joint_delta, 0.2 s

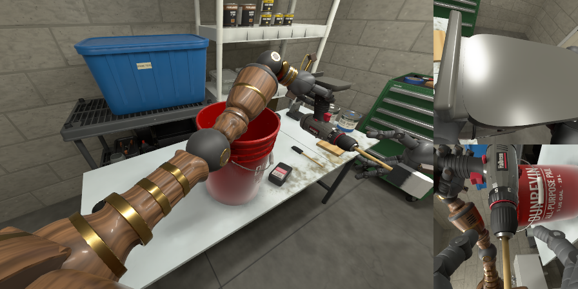R joints 36 41 79 117 -86 117, 628 -310 1094, 27 96 -11, 0 -11 -99, 66, tips 0 -43 145, 23 101 130, 0 41 147, -23 101 131. L joints 82 -20 33 51 -79 58, 753 -191 1182, 16 -88 -44, -88 -33 34, 29, tips 0 22 143, 23 -7 141, 0 -25 146, -23 -32 147. Torso joints 674. Head 15 38. Camera 135 22 1411, 76 21 -62, 26 -97 0

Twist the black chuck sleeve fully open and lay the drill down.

R500478519477511515499t500501499i500502499m500500500r500503498 L498501507502494509485t500467481i500503499m500520493r500527493
